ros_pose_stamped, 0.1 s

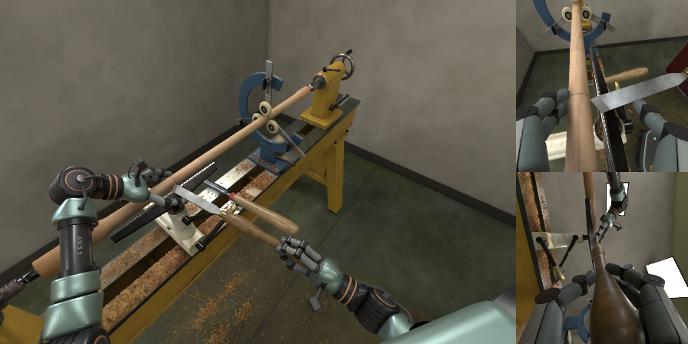R 369 -159 1116, 75 64 13, -8 -11 99, 12, tips 0 -15 143, 12 13 144, -12 15 146. L 621 77 1136, 30 -73 -62, -94 -35 -5, 90, tips 0 54 146, 12 -53 146, -12 -53 146. Base. Head -17 46. Camera 129 -24 1659, 66 -20 -72, -29 -96 0
right_pose: {position: {x: 0.3693, y: -0.1587, z: 1.1158}, orientation: {x: 0.285, y: 0.594, z: 0.688, w: 0.304}}
right_gripper: {position: 0.0119}
right_thumb: {thumb_x: 0.0000, thumb_y: -0.0150, thumb_z: 0.1434}
right_index: {index_x: 0.0115, index_y: 0.0126, index_z: 0.1444}
right_middle: {middle_x: -0.0115, middle_y: 0.0153, middle_z: 0.1458}
left_pose: {position: {x: 0.6212, y: 0.0769, z: 1.1355}, orientation: {x: 0.731, y: -0.523, z: 0.371, w: 0.232}}
left_gripper: {position: 0.0901}
left_thumb: {thumb_x: 0.0000, thumb_y: 0.0540, thumb_z: 0.1456}
left_index: {index_x: 0.0115, index_y: -0.0529, index_z: 0.1464}
left_middle: {middle_x: -0.0115, middle_y: -0.0535, middle_z: 0.1464}
base: {forward: 0.0000, left: 0.0000, turn_left: 0.000}
head: {pan: -0.299, tilt: 0.801}

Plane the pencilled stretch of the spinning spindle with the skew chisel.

right_pose: {position: {x: 0.3704, y: -0.1589, z: 1.1159}, orientation: {x: 0.285, y: 0.594, z: 0.688, w: 0.304}}
right_gripper: {position: 0.0004}
right_thumb: {thumb_x: 0.0000, thumb_y: 0.0058, thumb_z: 0.1335}
right_index: {index_x: 0.0115, index_y: -0.0016, index_z: 0.1383}
right_middle: {middle_x: -0.0115, middle_y: -0.0034, middle_z: 0.1375}
left_pose: {position: {x: 0.6212, y: 0.0759, z: 1.1324}, orientation: {x: 0.733, y: -0.521, z: 0.367, w: 0.237}}
left_gripper: {position: 0.0750}
left_thumb: {thumb_x: 0.0000, thumb_y: 0.0544, thumb_z: 0.1458}
left_index: {index_x: 0.0115, index_y: -0.0480, index_z: 0.1468}
left_middle: {middle_x: -0.0115, middle_y: -0.0504, middle_z: 0.1469}
base: {forward: 0.0002, left: 0.0001, turn_left: 0.000}
